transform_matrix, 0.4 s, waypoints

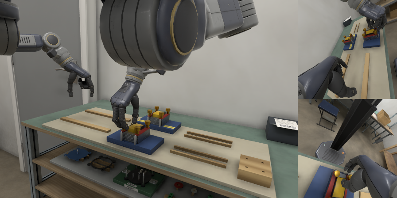R 362 1 98, 20 -5 -98, -94 25 -21, 26, tips 15 26 125, 24 67 125, 6 68 125, -10 40 66, -21 39 59. L 435 298 145, 0 -1 -100, -64 77 0, 46, tips 15 -5 125, 15 -88 126, 7 -43 74, -10 -40 66, -22 -39 60. Base. Camera -157 -336 329, 86 45 -23, 47 -88 4
right matrix: -0.260 -0.944 0.201 0.362 -0.966 0.255 -0.051 0.001 -0.003 -0.208 -0.978 0.098; gripper: 0.026; thumb: 0.015 0.026 0.125; index: 0.024 0.067 0.125; middle: 0.006 0.068 0.125; ring: -0.010 0.040 0.066; little: -0.021 0.039 0.059
left matrix: -0.766 -0.643 -0.002 0.435 -0.643 0.766 -0.005 0.298 0.005 -0.003 -1.000 0.145; gripper: 0.046; thumb: 0.015 -0.005 0.125; index: 0.015 -0.088 0.126; middle: 0.007 -0.043 0.074; ring: -0.010 -0.040 0.066; little: -0.022 -0.039 0.060
base: 0.000 0.000 0.000

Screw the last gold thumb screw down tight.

right matrix: -0.260 -0.945 0.199 0.384 -0.966 0.254 -0.055 0.030 0.001 -0.207 -0.978 0.097; ring: -0.010 0.040 0.065
left matrix: -0.766 -0.643 -0.001 0.435 -0.643 0.766 -0.004 0.297 0.004 -0.002 -1.000 0.145; gripper: 0.045; little: -0.021 -0.039 0.060
base: 0.000 0.000 -0.002
